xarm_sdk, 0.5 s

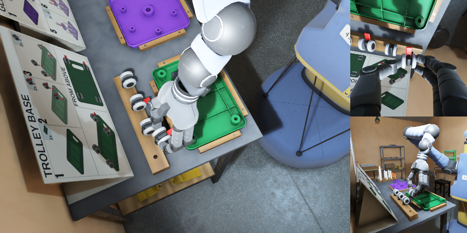R 744 -192 136, 36 -6 -93, 16 99 0, 29, tips 0 -26 176, 15 25 178, -15 26 178. Base. Camera 866 29 917, -21 -28 -94, -74 67 -4
arm.set_servo_cartesian([743.6, -191.5, 135.7, -179.7, 21.7, 170.9])
arm.set_gripper_position(164)
arm.move_thumb(0.0, -26.3, 175.7)
arm.move_index(15.2, 25.3, 177.6)
arm.move_middle(-15.2, 25.6, 177.7)
base.move(0.0, 0.0, 0.0)

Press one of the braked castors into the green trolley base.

arm.set_servo_cartesian([671.2, -231.4, 157.3, -179.0, 20.3, 191.8])
arm.set_gripper_position(82)
arm.move_thumb(0.0, 0.9, 164.1)
arm.move_index(15.2, 2.0, 168.9)
arm.move_middle(-15.2, 1.9, 168.9)
base.move(-0.1, 0.0, 0.0)
